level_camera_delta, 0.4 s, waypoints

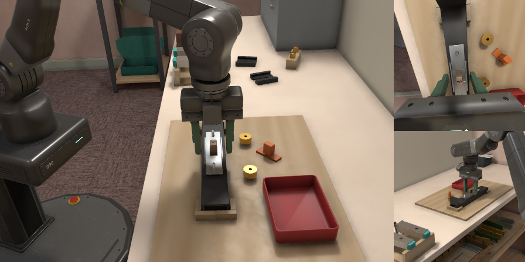R 8 422 609, 0 100 0, 100 0 -2, 50. Camera 482, -3 53 85, 100 6 0

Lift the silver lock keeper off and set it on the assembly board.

R500499500500500500479
